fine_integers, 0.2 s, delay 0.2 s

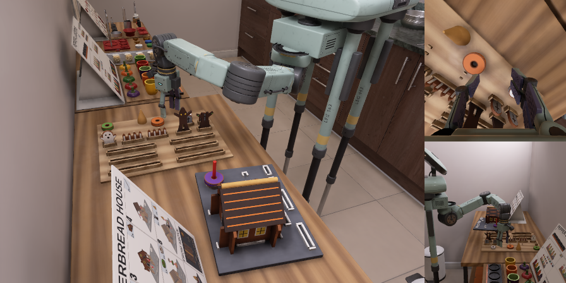R 563 -264 55, 0 0 -100, -93 -37 0, 63. Base. Camera 1081 579 618, -53 -61 -59, -77 64 3
56262,-26364,5451,25948,-17674,11,6267,0,0,0

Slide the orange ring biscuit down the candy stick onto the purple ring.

59124,-26642,5352,24342,-19816,1,6267,-4,-3,0
